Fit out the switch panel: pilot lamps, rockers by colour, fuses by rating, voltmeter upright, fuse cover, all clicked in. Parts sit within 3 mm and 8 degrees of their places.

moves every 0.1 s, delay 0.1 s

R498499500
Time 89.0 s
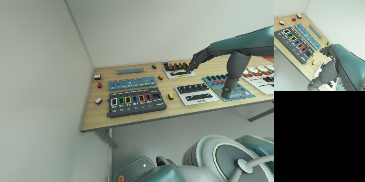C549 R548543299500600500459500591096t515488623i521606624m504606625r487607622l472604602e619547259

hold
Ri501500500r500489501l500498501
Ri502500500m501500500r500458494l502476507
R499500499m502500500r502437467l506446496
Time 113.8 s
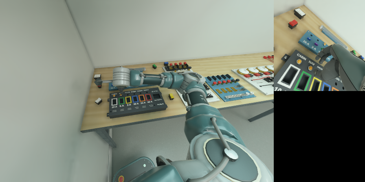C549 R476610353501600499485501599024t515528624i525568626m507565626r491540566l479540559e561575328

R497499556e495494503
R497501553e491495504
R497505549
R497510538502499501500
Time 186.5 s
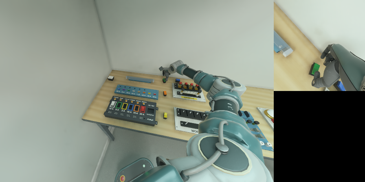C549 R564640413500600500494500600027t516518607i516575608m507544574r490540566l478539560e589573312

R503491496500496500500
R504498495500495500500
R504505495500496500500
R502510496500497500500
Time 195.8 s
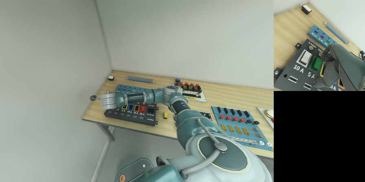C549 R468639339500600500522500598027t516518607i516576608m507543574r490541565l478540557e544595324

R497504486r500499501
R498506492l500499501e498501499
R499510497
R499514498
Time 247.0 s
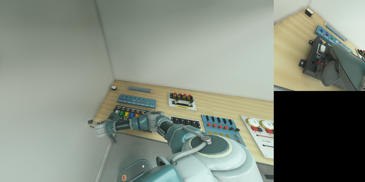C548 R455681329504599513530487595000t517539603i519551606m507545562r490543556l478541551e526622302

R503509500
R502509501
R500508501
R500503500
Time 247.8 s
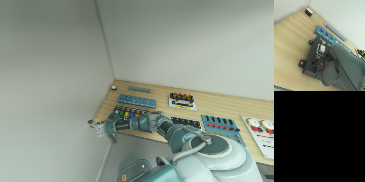C549 R455680329505599512530487595000t517539604i519550607m507545562r490543556l478541551e527622301

hold
Rt502512494i502489493
Rt500500499i500499500
Rt500499500i500501500
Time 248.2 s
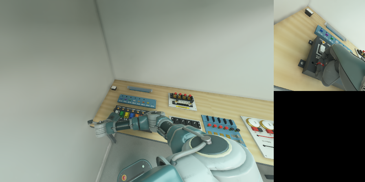C549 R455680329505599512530487595000t517538605i520551607m507545562r490543556l478541551e527622301

Rt500498500
Rt500498500i500501500
Rt500497500i500502499
Rt500494501i498509500m500499504r500500503l500500502
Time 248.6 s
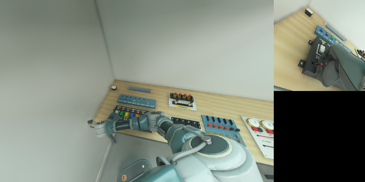C549 R455680329505599512530487595000t517536605i519553608m507545562r490543556l478541551e527622301

Rt500494501i498509500m500498507r500499504l500499503
Rt501498501i499506500m499499508r500498507l501498506
Rt501501501m499499507
R499495499t501503500i500499500m500500505r500500503l500500503e499496504
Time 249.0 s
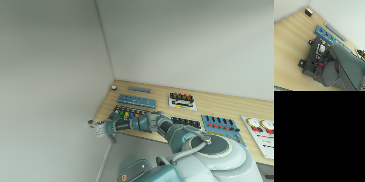C549 R455680328505599512530487595006t517531606i518562607m506543571r490541563l479539556e527622301

R500485499t500502501m500500502r500500502l500500502e500494507
R500483499m500501502r500500502l500500502
R500490499
Rr500500502
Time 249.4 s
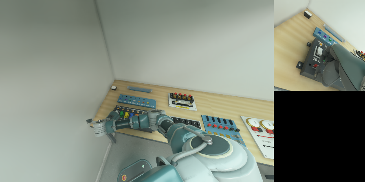C549 R455675328505599512530487595004t517533607i518561608m506544574r490541565l478539559e527621303

hold
hold
Rt500504499i500495500
hold
Rt500504500
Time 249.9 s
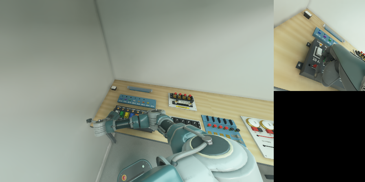C549 R455675328505599512530487595000t517536606i518558608m506544574r490541566l478539559e527621303

Ri501495500
Ri501495500
Rt500502500i501495500
Rt500503500
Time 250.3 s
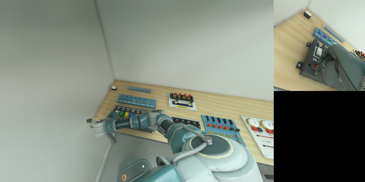C549 R455675328505599512530487595000t518538607i519552608m506544574r490541566l478539559e527621303

Rt500504500
Rt500505500
R499500498t500502498i500497498m500500499r500500499
R498503498t500502498m500500497r500500497l501500498
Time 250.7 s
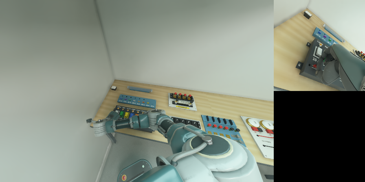C549 R455675328505599512530487595000t517541607i519552609m506544574r490541566l478539559e527621303

R499508499
R499511499m500500497r500500497l500500497
R500513499t501504498i501496498m500500497r500500497
R500515499499500500500t502508496i502492496m500500497l500501498
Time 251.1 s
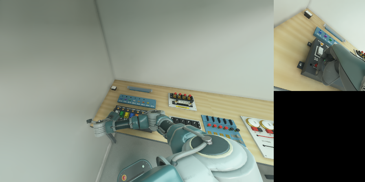C549 R454678329504599513530487594000t517541605i519551606m506544570r490541562l479540556e526621303

Rt502511495i502489495m500500497r500500497l501501498
Rm500500497l501501498
Rm500500497r500501497l500501498
Rm500500497l500500498
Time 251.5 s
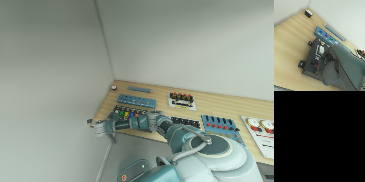C548 R454679329504599512530487594000t517541604i520551606m506544567r490541560l479541554e526622303

R501506500t502509496i501491496m500500499r500500499l500500499
R501500500t502502499i500499499m500500502r500500502l501499502
R503494502t501493503i499509502m500499507r500499507l500499504
R508487506t501490503i498512502m500499508r500499506l500499503
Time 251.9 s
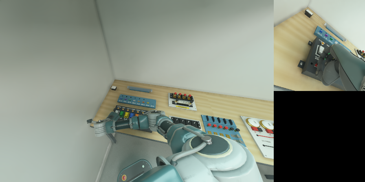C549 R455678329504599512530488595000t517540605i520551606m506544567r490541560l479540554e527621302

R516484513t500491503i498510502m500500506e517491513
R527489523t500495500r500500502l500500502e527489515
R534495531e534488513
R538499535t500500499e536487511
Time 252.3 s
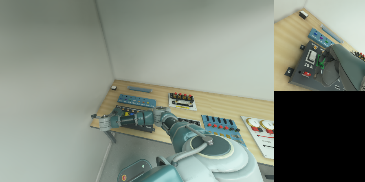C549 R463673336504599512530488595007t518531607i518562608m507544574r490540565l478540557e534618307

R538500536l500500502e536486510
R539500536e535486508
R539499536e533485506
R539500536e531485505
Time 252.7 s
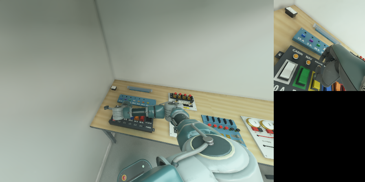C549 R482673354504599512530488595007t518531606i518563608m507544574r490540566l478540559e552611311

R539500536501500499500l501499500e529484504
R539500536e527485503
R537502534e523486502
R533506531
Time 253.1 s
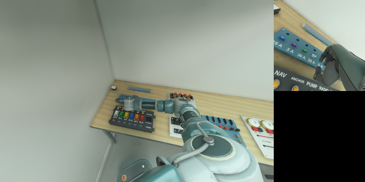C549 R498673369505599512530487595007t518531606i518563608m507544574r490540566l479539559e563605312

R525511523
R515515513
R506513504
R501506500
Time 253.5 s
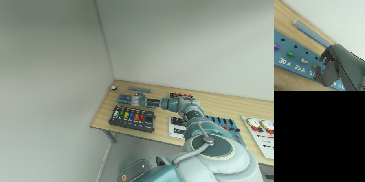C549 R505679376505599512530487595007t518531606i518563608m507544574r490540566l479539559e565604312

hold
hold
R500502499
R500505500499501501500
R500507499
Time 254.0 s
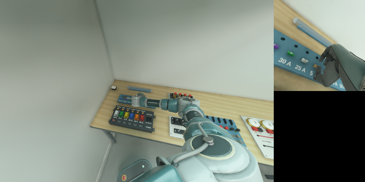C549 R506679376505599513530487594007t518531606i518563608m507544574r490540566l479539559e565605311

R500508499
R500509499
R499508499
R499505498
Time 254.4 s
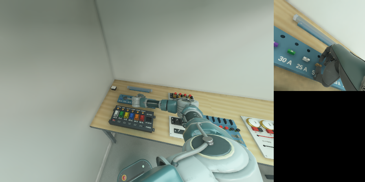C549 R506684376504599511531488594007t518531606i518563608m507544574r490540566l479539559e564607311

hold
R500500499
hold
Rt500502501i500497500
Rt500504501i501495500
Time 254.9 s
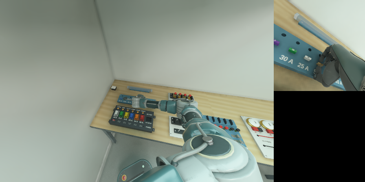C549 R506684376504599511531488594006t518532606i518563608m507544574r490540566l479539559e564607311

Ri501495500
Ri501495500
Rt500502500i500495500
Ri500495500
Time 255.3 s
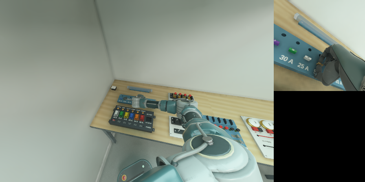C549 R506684376504599511531488594000t518536606i519557608m507544574r490540566l479539559e564607311

R500500499t500502500i500495499
Rt500498500i500499499
Rt501507496i502492495m500500499r500500499l500501499
Rt502515490i503485488m500500497r500500497l500500498
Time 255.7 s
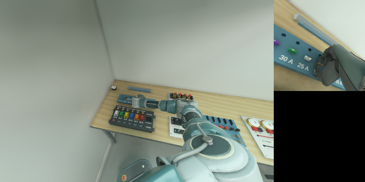C549 R506684376504599512531488594000t517537606i519553608m507544574r490540566l479539559e564607311

R500498499t503521485i504480484l501500497
R499493499m500500497r500500497l501500497
R499487498t503522485i504479484m500500497r500500497
R498480496t504522485m500500497l500500498e505491504
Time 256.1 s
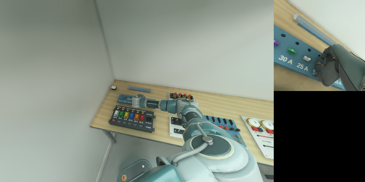C549 R506683376504599512531488594000t517538605i520553608m507544570r491540562l479539556e564606311

R495476492m500500497r500500497l500500498e505491505
R487478484t504522484i505479482m500500497l500500498e501495503
R479483474m500500497r500500497l500501498e496502501
R472489466e489508499
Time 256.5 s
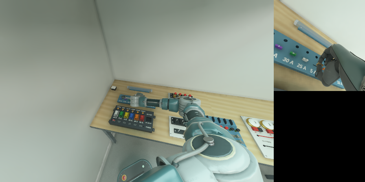C549 R502674372504599512531488594000t517538606i519552608m507544566r491540559l479539554e566604312

R469496460m500500497r499501498l500501498e484513497
R467499458e480515496
R467500458e477516496
R467499459501500499500m500501499r500502499l500501499e474516495
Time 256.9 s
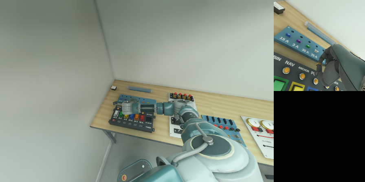C549 R488672354504599512531488594000t517538606i519552608m507544563r490541557l479541552e558610311

R467499459e472516494
R467499458e471515492
R468501458e470515491
R470502462500501500500e470514490
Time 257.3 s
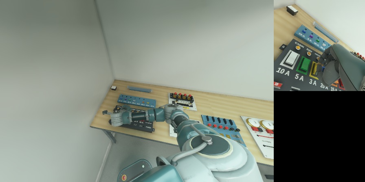C549 R476673339505599513531487594000t517538606i519552608m507545562r490542556l478541551e549615308

R473504467e473513490
R481508476
R489511485
R495508493
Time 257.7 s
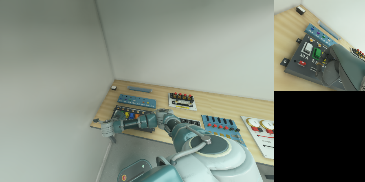C549 R466675327505599513531486594000t517538606i519552608m507545562r490542556l478541551e538620304

hold
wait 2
R500501500
R501504500500499499500
R501505499
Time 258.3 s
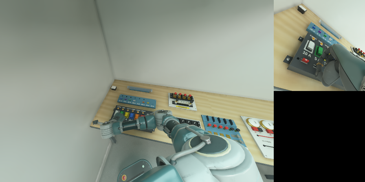C549 R465677326505599512531487594000t517538606i519552608m507545562r490542556l478541551e536622303

R500505499
R499505499
R500506499
R501507500
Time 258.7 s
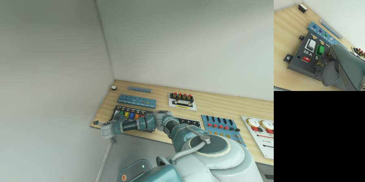C549 R466679327506599512530486594000t517538606i519552608m507545562r490542556l478541551e536622303

R502508500
R500509501
R498510501
R500509501t505523485r500501499
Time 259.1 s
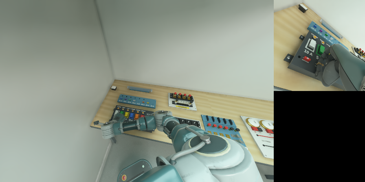C549 R465680327505599513530486594000t517538605i519551608m507545562r490542556l478541551e536622303

R503508500t506522487i505480486
R501508501
R499508502500500499500
R500508501t504522487i505480485
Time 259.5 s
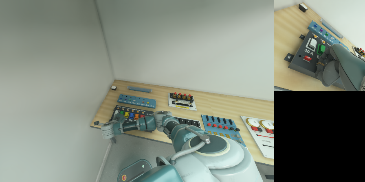C548 R465681327505599513531486594000t517539604i519551606m507545562r490543556l478541551e536622303

R503509501
R502509501
R500508502
R500504501
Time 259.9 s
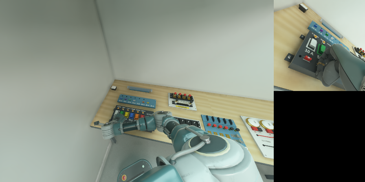C548 R465681328505599513531486594000t516539603i519551606m507545562r490543556l478541551e536623303

R501499500
R501499500
hold
hold
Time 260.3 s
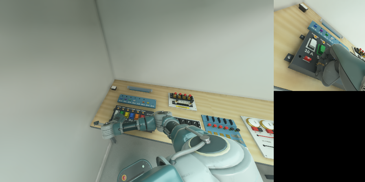C549 R466680327506599513530486594000t517538605i519550607m507545562r490543556l478541551e536623302

Rt502512494i502489493
Rt500500499i500499500
Rt500499500i500501500
Rt500498500
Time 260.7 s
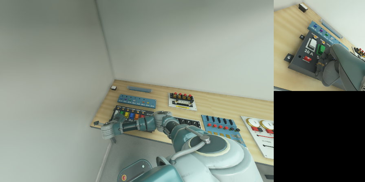C549 R466680327506599513530486594000t517538605i520551608m507545562r490543556l478541551e536623302

Rt500498500i500501500
Rt500498500i500502500
Rt500493502i498510500m500499504r500498504l500500502
Rt501493503m500499506r500499503l500499503
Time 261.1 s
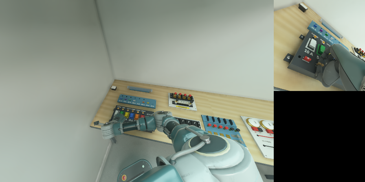C549 R466680327506599513530486594000t517535605i519553608m507545562r490543556l478541551e536622302

Rt501494502i499506500m500500507r500498507l501498506
Rt501495501m500500506r500499504l500499503
R499495498t501496501m500500506e500496504
R499485498m500499504r500500502l500500502e501494507
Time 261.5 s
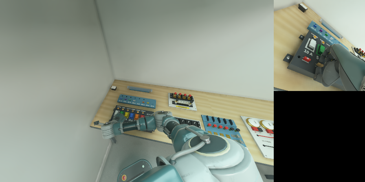C549 R466680327506599513530486594008t517530606i518561608m507544570r490541562l479540556e536622302

R500483499t500500501m499500502
R500490499t500504500r500500502
Rt500506500m500500501r500500502l500500502
hold
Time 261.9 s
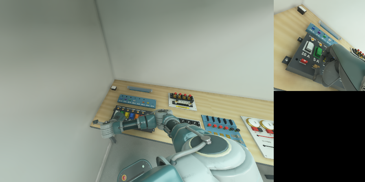C549 R466675327506599513530486594008t518529607i518561608m506543574r490541564l478540558e537621304

Rr500500502
Rt500503499i501495500l501499501
hold
Rt500503500
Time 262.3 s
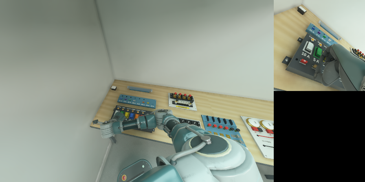C549 R466675327506599513530486594002t518534606i519559608m507543574r490540566l479539560e537621304

Ri500495500
Rt500502500i500495500
Rt500502500i500495500
Rt500503500
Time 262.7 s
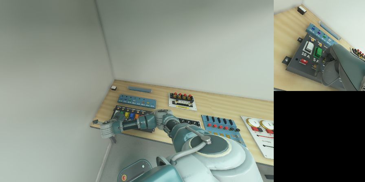C549 R466675327506599513530486594000t518537606i519553608m507543574r490540566l479539560e537621304

Rt499503500
Rt500504500
R499500498500499501500t500505500
R499503498t501503498i501496498m500500499r500500499l500500499
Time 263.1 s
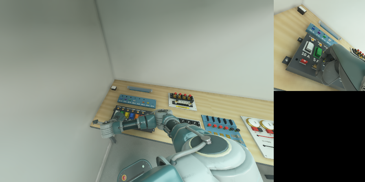C549 R466675327506599513530486594000t517540607i519552608m507543574r490540566l479539560e537621304

R500508498500499501500i501496498m500500497r500500497l500500498
R499511499l500500497
R499513499m500500497r500500497
R500514498t501505498i501494497m500500497r499500497l500501498
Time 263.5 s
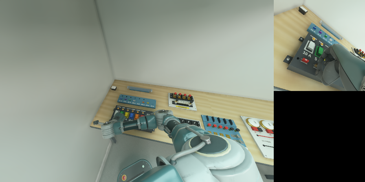C549 R465677327504599513529486595000t517541604i520551607m507543572r491540564l479539557e537621304

Rt502509497i502490495m500500497l501501498
Rt502511496i502489495m500500497r500500497l501501498
Rm500500497l501501498
Rm500500497r500501497l500500498
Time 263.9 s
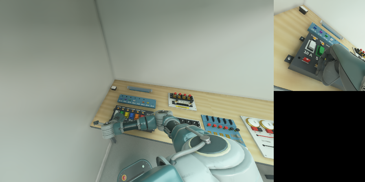C549 R465678327503599513529486595000t517541604i519551606m507543568r490540560l479540555e537622303

R501506499t502509497i502491496m500500499r500500499l500500499
R501500499t501501500i500499499m500500502r500500502l500500502
R502494502499500499500t501493503i499509501m500500504r500499504l500500503
R503489509t501489503i499512501l500499503
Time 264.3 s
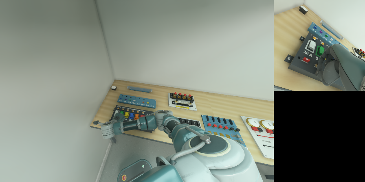C549 R465678327504599512529487595000t517541604i519552607m507543567r490540560l479540555e537622303

R503487520l500500502
R504491532t500495500i499505501m499500502r500500502l500500502e505486515
R506495543m499500504r500500502l500500502
R507498550r500500502
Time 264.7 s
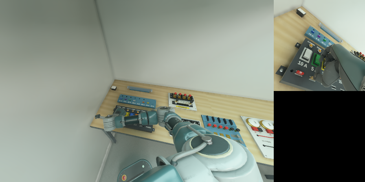C549 R467674337504599512529487595007t518531607i518563608m506543571r490540564l478540558e539618307

R507499552r500500502
R507499552l501500501
R507499552e498486514
R507499552e495485514
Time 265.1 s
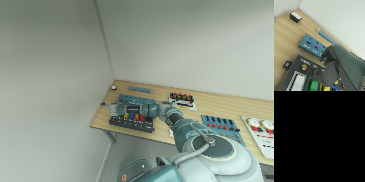C549 R470674359504599511530488595007t518531606i518563608m506543573r490540566l479539559e540613311

R506501549
R505506543
R504511532
R502514519
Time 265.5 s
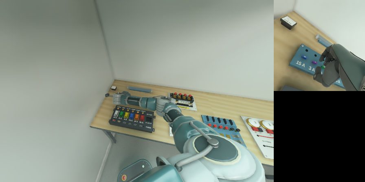C549 R473675379504599511530488595007t518531606i518563608m506543574r490540566l479539559e537608316

R501513507
hold
hold
hold
